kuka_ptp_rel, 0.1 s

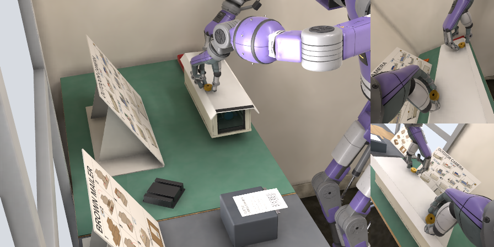R joints 108 75 -89 133 62 -61 46, 434 -209 126, -1 0 -100, 94 33 -1, 30, tips 15 24 125, 24 69 125, 6 69 125, -10 40 66. L joints 119 30 -101 96 89 -45 9, 527 -18 126, 0 0 -100, -53 85 0, 30, tips 15 -24 125, 24 -69 126, 6 -69 126, -10 -40 66. Torso joints 462. Base. Camera 908 1471 959, -17 -83 -53, -97 24 -6

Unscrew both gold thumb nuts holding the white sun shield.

R: PTP_REL {A1 -0.34, A2 -2.67, A3 -0.01, A4 1.10, A5 -3.40, A6 -7.18, A7 10.90}
R: GRIP(30.0)
L: PTP_REL {A1 -4.52, A2 -1.40, A3 6.42, A4 -4.85, A5 4.16, A6 -6.68, A7 -13.84}
L: GRIP(30.1)
